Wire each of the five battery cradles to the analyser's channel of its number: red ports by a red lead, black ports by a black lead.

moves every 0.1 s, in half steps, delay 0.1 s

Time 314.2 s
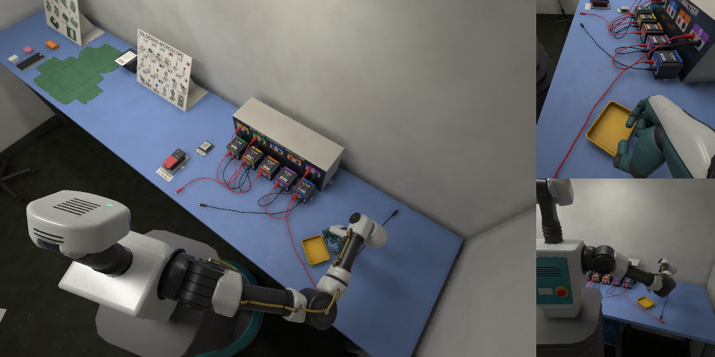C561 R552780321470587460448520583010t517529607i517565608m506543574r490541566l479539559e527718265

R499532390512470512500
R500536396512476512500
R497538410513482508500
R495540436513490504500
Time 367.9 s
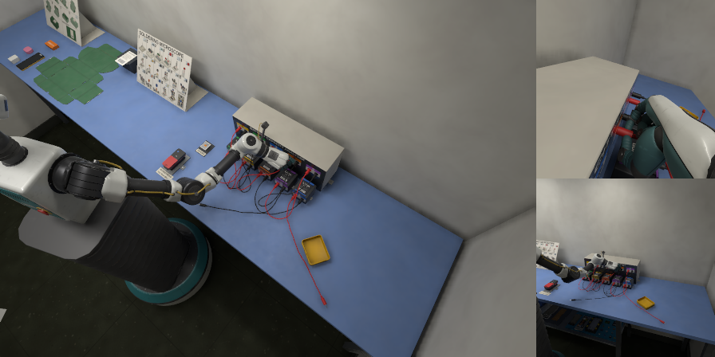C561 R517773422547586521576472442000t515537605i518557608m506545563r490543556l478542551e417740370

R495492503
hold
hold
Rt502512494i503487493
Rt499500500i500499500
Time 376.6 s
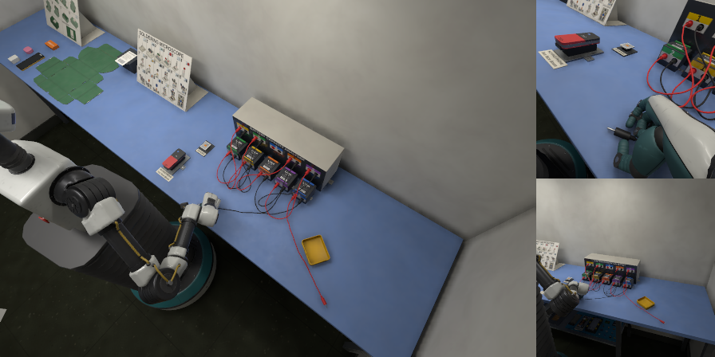C561 R417803383460591508521500598010t517529606i517566608m506543574r490540566l479539559e410730284

R500498502500500500500t500505500i500495500
hold
hold
Ri501495500
Ri501495500
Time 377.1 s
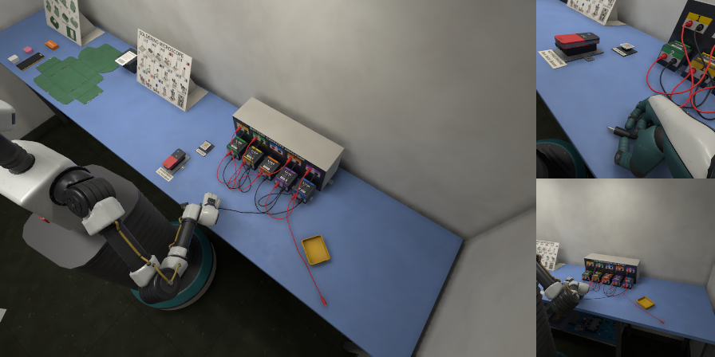C561 R417803382460591508521500598004t517533606i518561608m506543574r490540566l479539559e410729284

Rt500501500i501495500
Rt500500499i500497498
Rt501508496i501492495m500500498r500500498l500501498
Rt502514492i503487491m500500497r500500497l500500497
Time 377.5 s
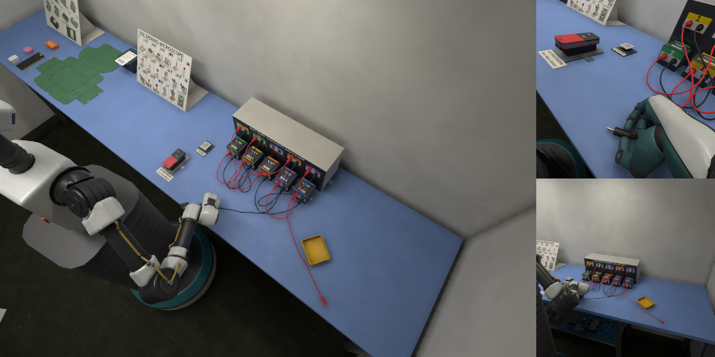C561 R417803383460591508521500598002t517533606i518557608m506543574r490540566l479539559e410729284

R498498502i502488493m500500497l501500497
R498496502t501508496i501493496m500500497r500500497l501501497
R502484502491506494500t501504498i500496498m500500497r500500497l501501498
R507470505484512489500i496495497m500500497l500500498
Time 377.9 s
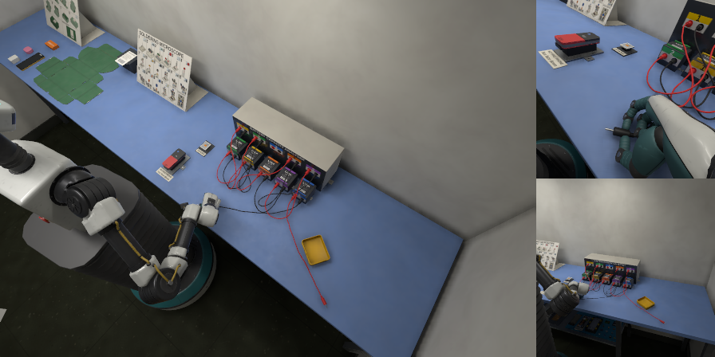C561 R417803382460592508521501598000t517535605i521557607m506543570r490540562l479540556e410729284

R515454519486520487500i500495497m500500497r500500497l500500498
R523442532492526488500m500500497l500500498
R528428548500536490500t501506497m500500497r500501497l500501498
R533416556506544491500t501505497m500500497l500501498
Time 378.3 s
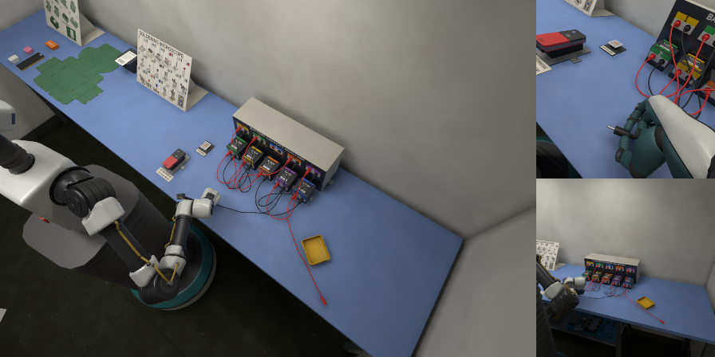C561 R421793386469595506536506593001t518535605i519557607m506543566r490540559l479540553e411729284

R534412559513554494500t501506497i501494497m500501498
R537416553516560499500t501508496i501492496r499501499l500501499
R543424542518562501500t501510495i502490495m500501499r499501499
R551432533520562501500t501511494i502489494m500501499
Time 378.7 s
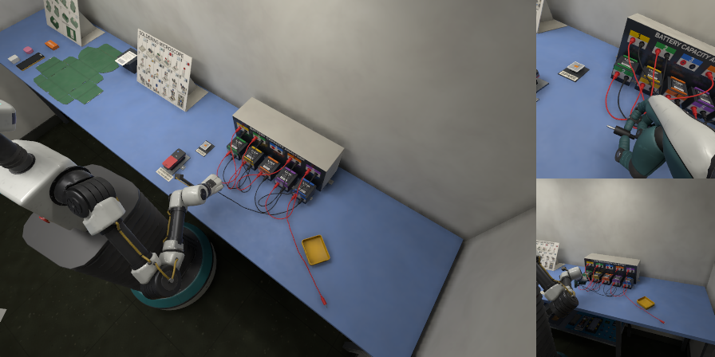C561 R428778396476595522565499576001t518535605i519557607m506544564r490541557l479541552e408735288

R556440526522562504500t502513493i503488493r500501499
R557448520522562504500i503487492
R564456515522562504500t502516492i503485492r500501499
R567464510522562504500
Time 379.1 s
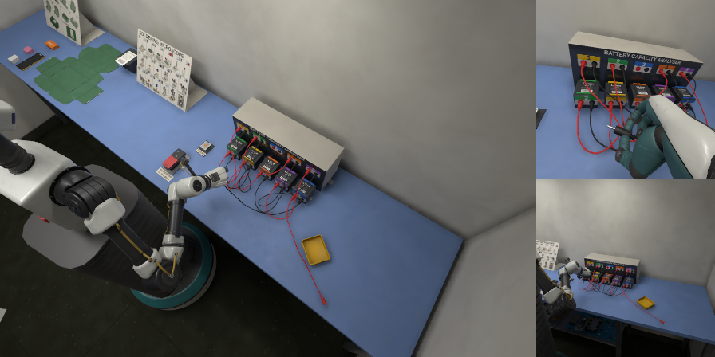C561 R440765402488589543591492541001t518535605i519557607m506545563r490542556l478542551e405742294

R572474508519562505500
R575484511517562507500
R586496519516562511500
R593508526514560513500
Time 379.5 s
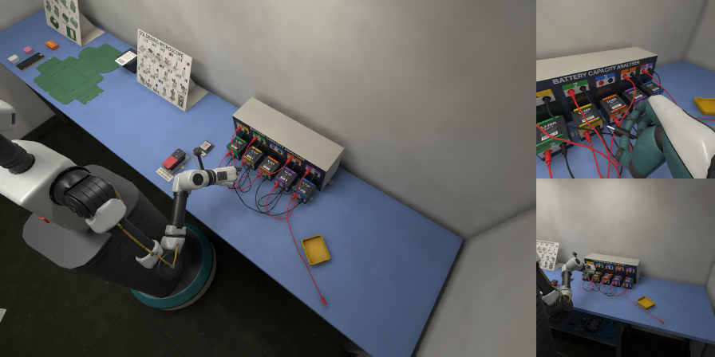C561 R456759405507582557600493497000t518535606i519556608m506545563r490543556l478542551e401751307

R601516538507556516500
R605522551501550518500
R603526559497542520500
R597530560490534521500
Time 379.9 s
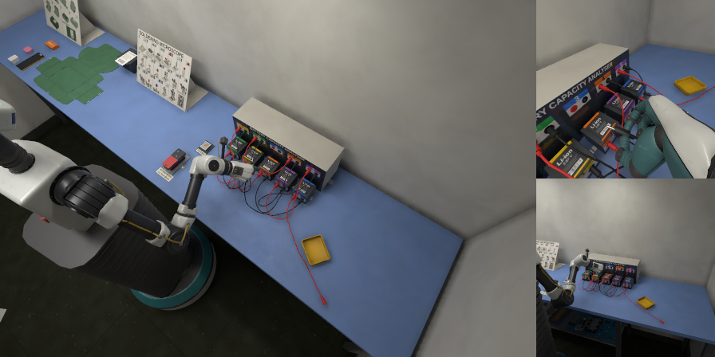C561 R480763413521580555589507455000t518535606i519556608m506545563r490543556l478542551e406755340

R580532555486524522500
R562530549486518522500
R542524540486512520500
R527516531487506516500
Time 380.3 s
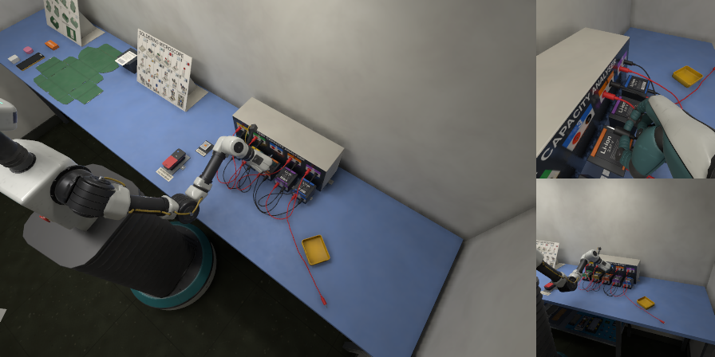C561 R495770424517588545578516440000t518535606i519556608m506545563r490543556l478542551e413746364

R513506519492502509500
Rt502514492i503486491
Rt501510495i502490494r500501499l500500499
Rt500507497i501493496
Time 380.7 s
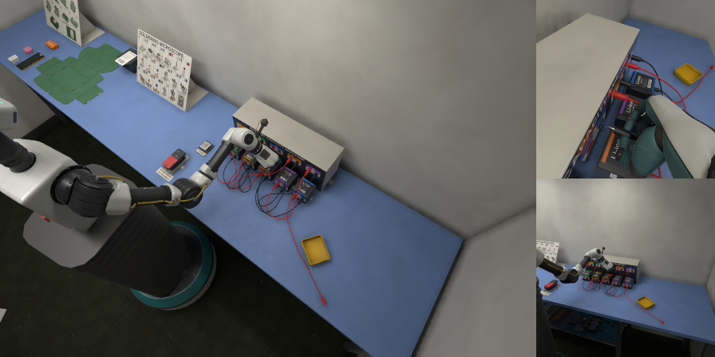C561 R498772427512591540576517438000t518535606i519556608m506545563r490543556l478542551e414742369

hold
Rt501507497
hold
R496496497
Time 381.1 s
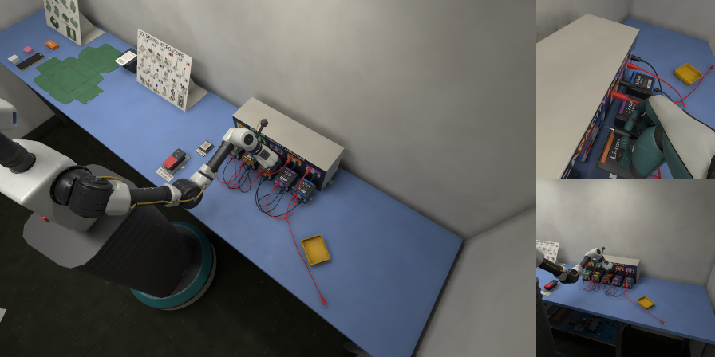C561 R498772427513591541577517438001t517535606i518557608m506545563r490543555l478542550e414742369

hold
hold
hold
R504496503495498503500
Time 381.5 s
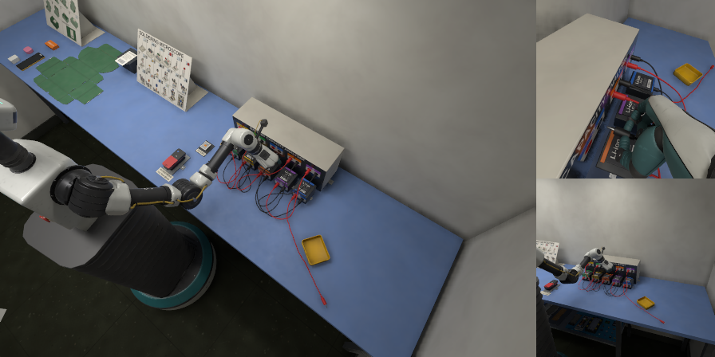C561 R498772427513591541577517438001t518535606i518557608m506545563r490543555l478542550e414742369

R509496506493494505500
R510496510495494505500
R507496507498498502500
R505496507
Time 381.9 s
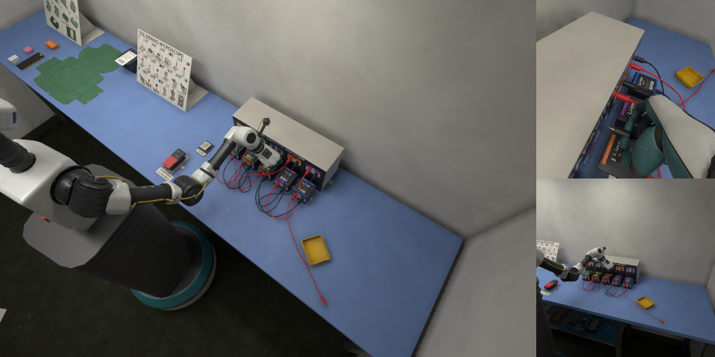C561 R500772428508592538578518440001t518535606i518557608m506545563r490543555l478542550e416739372

R503496507
R499496504
hold
R498496500500500500500
